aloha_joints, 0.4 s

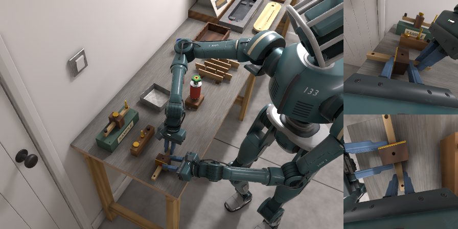R joints 73 52 -91 100 -107 65 21, 494 -228 36, 20 12 -97, 49 -87 -1, 15. L joints 26 -9 -36 70 -130 35 -44, 534 -180 42, 45 -82 -34, -88 -48 0, 35. Torso joints 441. Base. Camera 932 402 1149, -38 -54 -75, -82 58 1
[0.458, -0.151, -0.633, 1.223, -2.262, 0.614, -0.774, 0.32, 1.273, 0.911, -1.583, 1.741, -1.873, 1.136, 0.368, 0.14, 0.441, 0.000, 0.000, 0.000]

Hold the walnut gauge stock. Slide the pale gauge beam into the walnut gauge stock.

[0.458, -0.152, -0.634, 1.219, -2.259, 0.613, -0.777, 0.00, 1.273, 0.911, -1.583, 1.741, -1.873, 1.137, 0.368, 0.40, 0.441, 0.000, 0.000, 0.000]
